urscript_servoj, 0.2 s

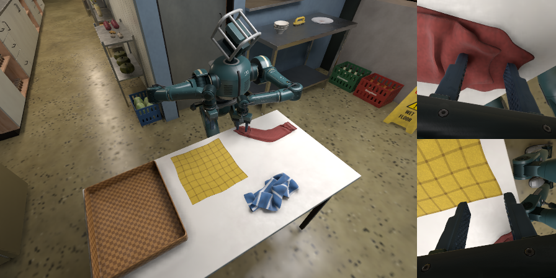R joints 125 67 -102 124 -67 100 -33, 338 -271 962, -2 0 -100, -100 0 2, 42. L joints 91 6 -94 112 88 -89 60, 307 -43 816, 5 4 -100, -71 -70 -6, 45. Torso joints 264. Base. Camera 1100 -552 1700, -65 23 -72, 37 93 -4
servoj([2.1824, 1.1751, -1.7889, 2.1619, -1.1686, 1.7403, -0.5761]) # right
rq_move(157) # right
servoj([1.5961, 0.1022, -1.6424, 1.9509, 1.5346, -1.5523, 1.0513]) # left
rq_move(151) # left
set_torso([0.264])
set_base([0.000, 0.000, 0.0000])

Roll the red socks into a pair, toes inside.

servoj([2.1821, 1.1743, -1.7889, 2.1603, -1.1680, 1.7407, -0.5766]) # right
servoj([1.5906, 0.1211, -1.6505, 1.9531, 1.5251, -1.5471, 1.0358]) # left
rq_move(221) # left
